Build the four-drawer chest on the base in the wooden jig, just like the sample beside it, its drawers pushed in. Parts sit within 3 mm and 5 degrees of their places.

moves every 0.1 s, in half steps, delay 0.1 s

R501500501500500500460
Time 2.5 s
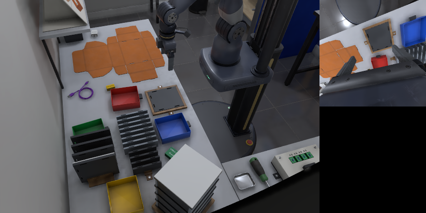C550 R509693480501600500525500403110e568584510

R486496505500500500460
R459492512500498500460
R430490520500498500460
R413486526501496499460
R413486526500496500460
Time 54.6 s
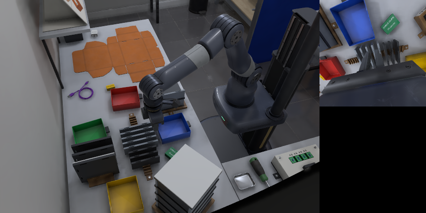C550 R495718402503600503529502404016e558637449

R469526408497500503500
R473528420
R480530439497502503500
R486530460
R495528483
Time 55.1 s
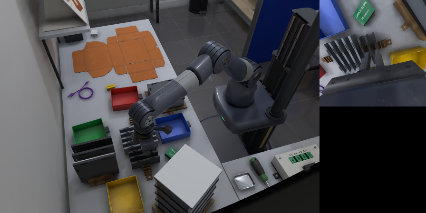C550 R487725380502600502529501404016e548653434

R500524497
R501514501
R501508501
hold
hold
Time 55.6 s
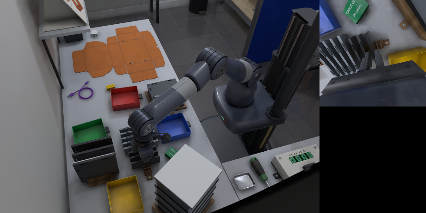C550 R486731377501600501528501404016e547657432

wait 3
R501496504
hold
R501496504
hold
hold
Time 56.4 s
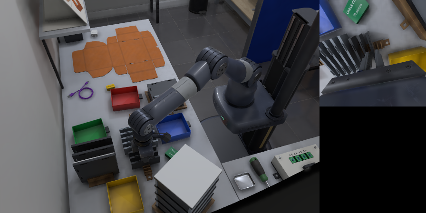C550 R486731377501600501528501404016e547656432

R501516501
R501532501499500501500
R503536503
R503528503
R500520503
R500510503500500500484
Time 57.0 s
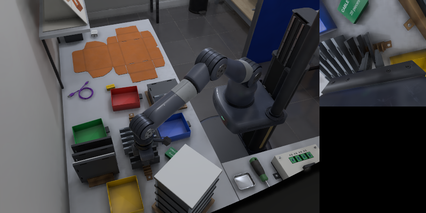C550 R486738377501600501528500404016e546658432

hold
R501498501
hold
R501494501
R501474501
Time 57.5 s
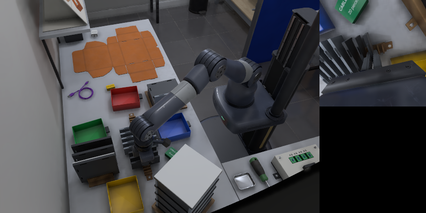C550 R486740377501600501528500404007e546658431

R503450503499496499500
R510436504499488499500
R515430510497478497500
R519428531499466496500
R517430558499458496500
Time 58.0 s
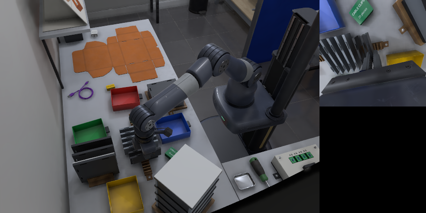C550 R488726378502600499540499408007e548654434

R514438578497454497500
R511450589497454497500
R508458598497454497500
R507466599499454499500
R506472601497456500500
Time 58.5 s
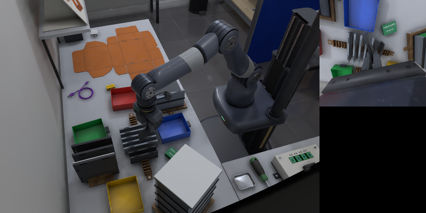C550 R491712401506600498574495433007e555639448

R504476605499456501500
R503480606500456500500
R503484606500456500500
R500488606499456501500
R501490605499456501500
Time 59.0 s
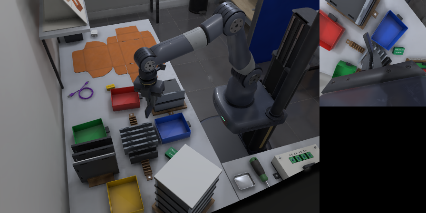C550 R492707428506600498595494469007e563630462

R501496605500456503500
R500502603500454503500
R498508602501452504500
R498516596500452506500
R499524574501460507500
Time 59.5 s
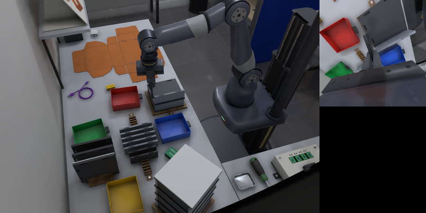C550 R491707456504600499599497511007e568626473

R499528545503470506500
R500538520503484503500
R500546506
R501544501500498500500
R501532501
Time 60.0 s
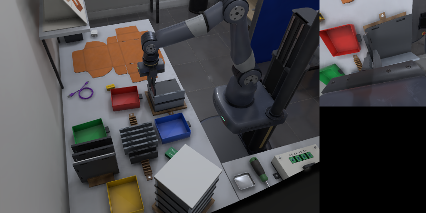C550 R491718465501600501596499529007e568626476

R500522500
R500516500
R501508501
R501502501
hold
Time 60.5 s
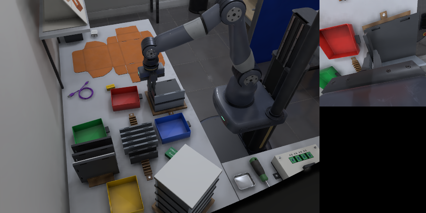C550 R491723465501600500595499530007e566627476

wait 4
R501500499
hold
hold
hold
R501500499
R501502496
R501506496
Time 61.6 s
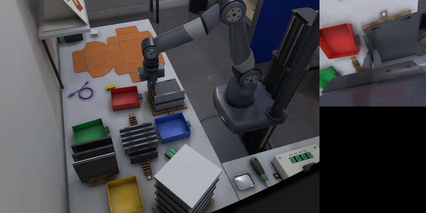C550 R491723464501600500595499530007e566627476

R501508499
R501508501500502503500
R501506501
R501504501500500500500
hold
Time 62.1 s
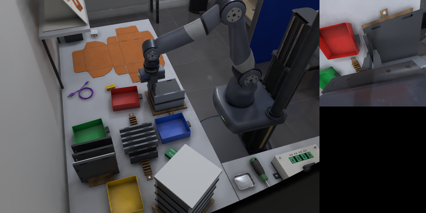C550 R491725464499600500596501529007e565627475

hold
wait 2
R501504501500500500510
R501504501500500500509
hold
hold
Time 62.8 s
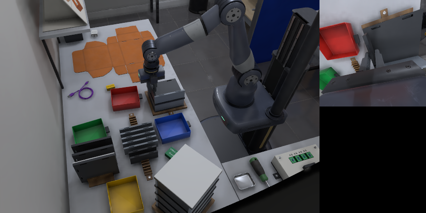C550 R491725464500600500596500529016e565627475

R501484499
R501460499
R500448500500504500500
R499456499500510500500
R497468491500522500500
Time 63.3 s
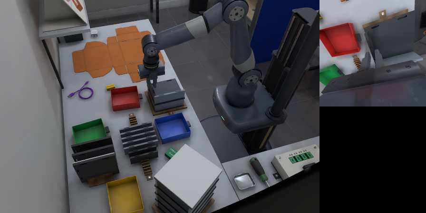C550 R491718463500600500596500527016e567626476

R493476479500538500500
R488482464500552500500
R481490452500558500500
R477498439500560500500
R473506429499560501500
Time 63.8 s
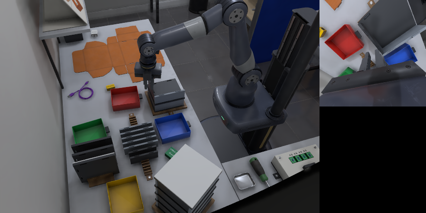C550 R487713454500600501599500485016e566627473

R471512425497560500500
R472516422497560500500
R472522422500562500500
R471528425500562500500
R473532429499560501500
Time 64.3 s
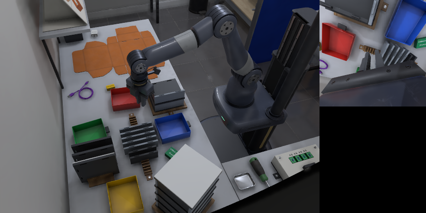C550 R480717433501600501576500435016e556634464

R476534437499560501500
R480534450497558500500
R486530466497550500500
R492528480500536500500
R497530491500520500500
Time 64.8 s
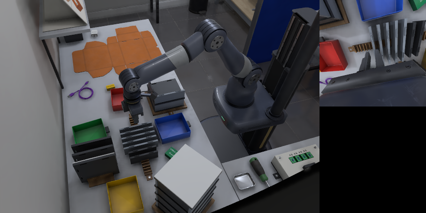C550 R474726419501600500534500406016e547643455

R500526500
R501514501499502501500
R501506501
hold
hold
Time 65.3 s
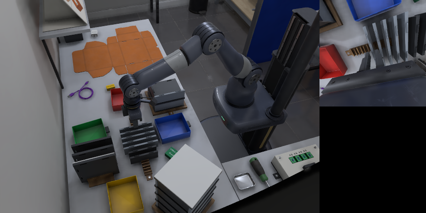C550 R473731419501600500529500404016e545645454

hold
R501514501
R503532503
R503536503
R501528501
R501518501
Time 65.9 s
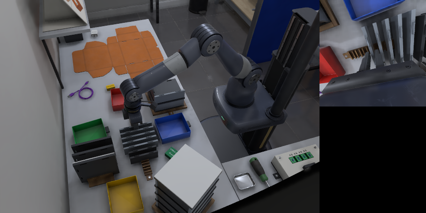C550 R474738419501600500529500404016e544646453

R501510501
R501504501
hold
hold
R501498501500500500484
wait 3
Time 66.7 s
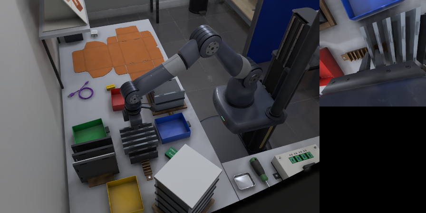C550 R473740419501600500529500404016e543647453

hold
hold
hold
hold
R503494503
R503472503
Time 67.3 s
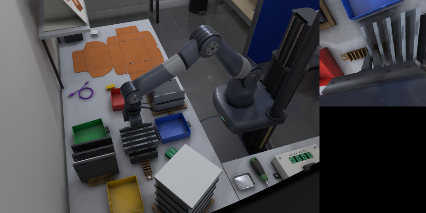C550 R473740419501600500529500404007e543647453

R504448504
R511432517499500499500
R521426533
R529422547
R533420557499502499500
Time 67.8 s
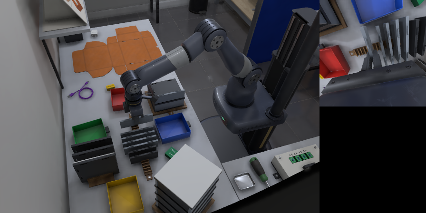C550 R476727422501600500529499404007e548642456

R534424570
R537434576499500499500
R540444584
R540454590
R538468594
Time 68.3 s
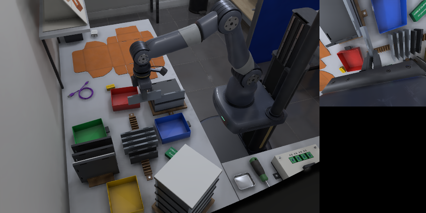C550 R485708441502600498528498404007e562630468

R538480597
R538492600
R538502600
R537514598
R537524595503500500500
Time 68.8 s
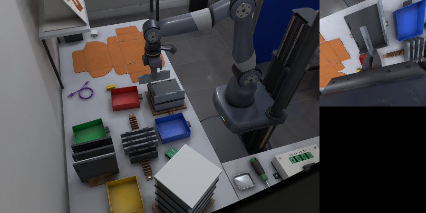C550 R495704466502600498528497404007e575624478

R530530577504498501500
R525536557
R515542530
R507548510501500501500
R500544500
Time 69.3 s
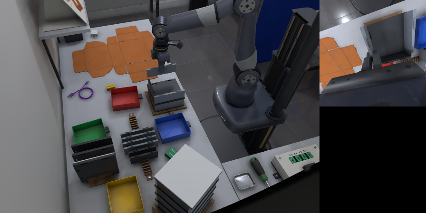C550 R502713484501600499529499404007e579622482

R500536500
R500526500
R500518500
R500508500
hold
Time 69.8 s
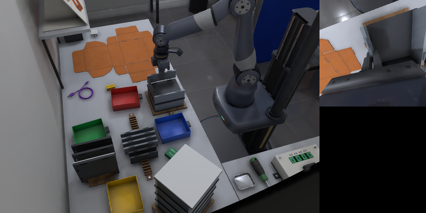C550 R502722484501600500529500404007e576623482

hold
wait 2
R501502496
R502504493
R501506496
R501508499
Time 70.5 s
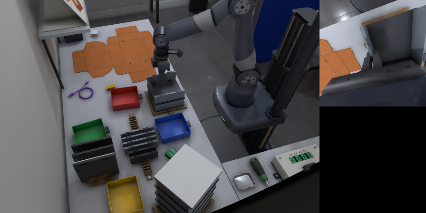C550 R502723484501600500529500404007e575623482

R500510500
R500508500
R501504501
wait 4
R501504501500500500510
R501504501500500500509
hold
hold
hold
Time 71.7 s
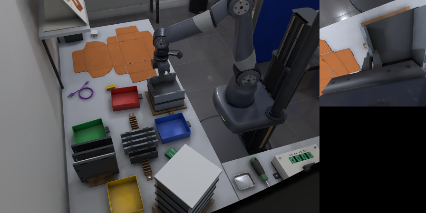C550 R502725483501600500529500404007e574624482

hold
hold
hold
R500484500
R500458500
R500446497500500503510
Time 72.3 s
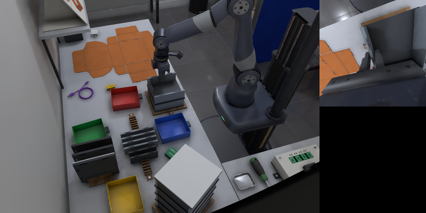C550 R502724483501600500529500404016e575624482

R496452493500500506500
R486462474497500511500
R473468446495502518500
R463476422495502524500
R459484406495500524500
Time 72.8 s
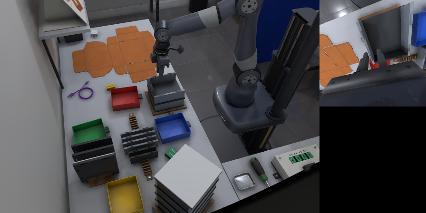C550 R499713477493600498528501404026e581622480

R461492402494500523500
R459498400494500523500
R459502400494500520500
R461504399494500520500
R461506402494500520500
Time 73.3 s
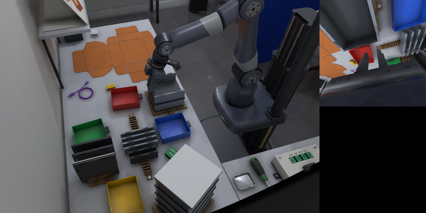C550 R488711451472596495528503404026e579622475

R461508402494500520500
R458508399494500520500
R459510400493498518500
R459510403491498520500
R458510405493498521500
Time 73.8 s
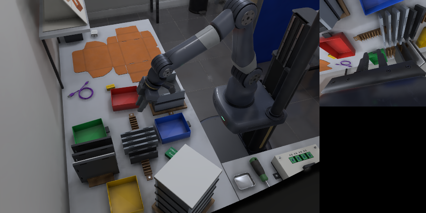C550 R477713424456589490527503404026e571626465

R458512405493498521500
R455514407491500522500
R453514412490498524500
R455514424491498522500
R463514447493498518500
